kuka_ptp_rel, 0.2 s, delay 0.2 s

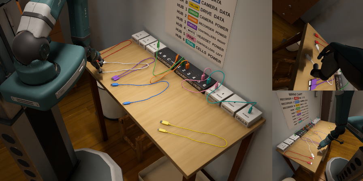R joints -88 53 138 -52 -32, 79 387 40, 32 13 -94, -38 92 0, 10, tips 18 29 106, 18 65 107, 6 43 74. Torso joints 699. Base. Camera 648 -568 897, -28 68 -68, 94 33 -5

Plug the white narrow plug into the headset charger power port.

PTP_REL {A1 0.04, A2 0.08, A3 -0.15, A4 0.09, A5 -0.02}
GRIP(9.5)
